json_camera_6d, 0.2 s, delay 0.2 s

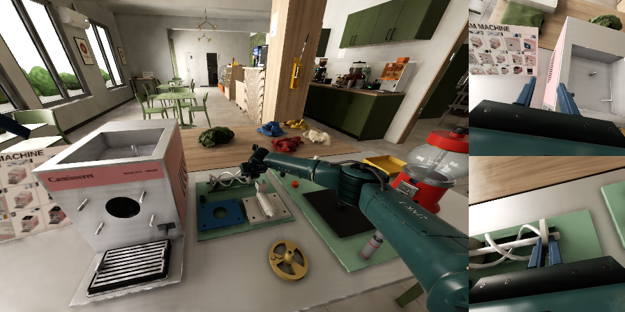R 71 93 769, -13 42 90, 97 -12 19, 9. L -471 -49 321, -13 35 93, 98 -10 18, 43. Base. Camera 531, 0 -86 -50
{"right": {"position": [0.071, 0.093, 0.769], "rotation": [-0.186, -0.902, 0.390, 0.974, -0.118, 0.194], "gripper": 0.009}, "left": {"position": [-0.471, -0.049, 0.321], "rotation": [-0.152, -0.932, 0.330, 0.980, -0.098, 0.176], "gripper": 0.043}, "base": [0.000, 0.000, 0.000]}

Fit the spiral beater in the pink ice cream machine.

{"right": {"position": [0.076, 0.050, 0.741], "rotation": [-0.168, -0.906, 0.388, 0.979, -0.107, 0.172], "gripper": 0.000}, "left": {"position": [-0.471, -0.049, 0.321], "rotation": [-0.152, -0.932, 0.330, 0.980, -0.098, 0.176], "gripper": 0.043}, "base": [0.000, 0.000, 0.000]}
